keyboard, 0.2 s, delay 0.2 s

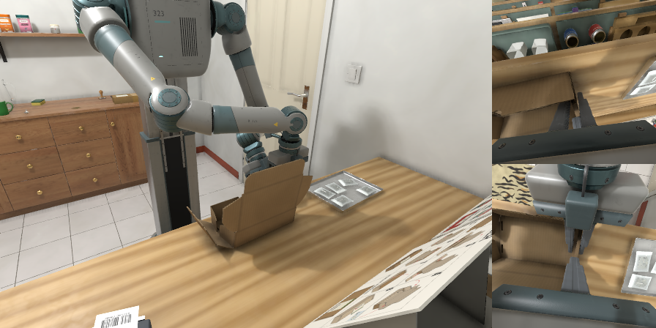R 139 488 748, 1 100 0, 82 -1 57, 0. L 126 535 772, 43 73 -53, 82 -8 56, 19. Base. Camera 567, 1 45 89, 100 -2 0

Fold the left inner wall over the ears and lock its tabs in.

R> f3 w1 L> x11
